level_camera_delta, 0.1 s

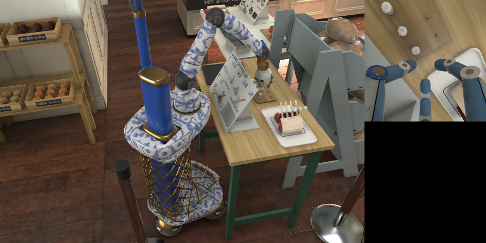R 427 1059 1472, 18 97 15, 62 0 -78, 34, tips 0 -25 146, 22 13 147, -21 13 147. Base. Camera 1182, -3 66 75, 100 5 0

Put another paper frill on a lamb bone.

R491527523489499501499i500500500m500500500 B500500500
